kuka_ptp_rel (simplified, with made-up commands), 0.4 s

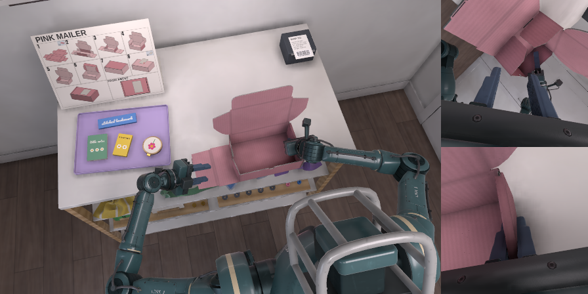R joints 61 37 -78 109 33 -79 71, 522 -122 830, 58 1 -81, 1 -100 0, 9. L joints 25 64 -29 103 118 -63 54, 440 223 905, 17 -84 -52, 56 -35 75, 40. Torso joints 343. Base. Camera 24 242 2032, 40 -7 -91, -22 -98 -2

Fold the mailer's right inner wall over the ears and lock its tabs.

R: GRIP(5.9)
L: PTP_REL {A1 -12.37, A2 7.89, A3 7.12, A4 3.49, A5 1.23, A6 7.81, A7 -19.01}
